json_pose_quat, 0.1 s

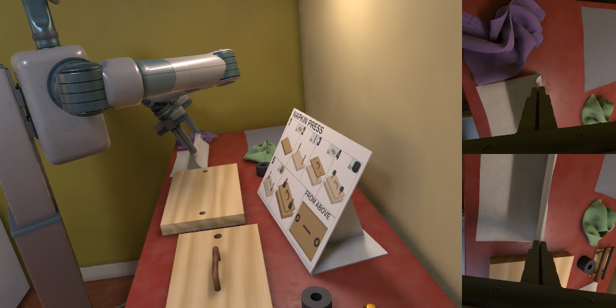R 453 86 91, 37 -23 -90, 78 -45 44, 2. L 576 291 90, 38 -23 -90, 77 -45 44, 2. Base. Camera -78 -1125 565, 47 81 -36, 83 -54 -14
{"right": {"position": [0.453, 0.086, 0.091], "rotation": [0.196, 0.846, 0.485, 0.108], "gripper": 0.002}, "left": {"position": [0.576, 0.291, 0.090], "rotation": [0.198, 0.845, 0.483, 0.111], "gripper": 0.002}, "base": [0.000, 0.000, 0.000]}

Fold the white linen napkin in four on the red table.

{"right": {"position": [0.436, 0.096, 0.083], "rotation": [0.224, 0.839, 0.481, 0.122], "gripper": 0.000}, "left": {"position": [0.560, 0.301, 0.082], "rotation": [0.224, 0.839, 0.480, 0.125], "gripper": 0.000}}
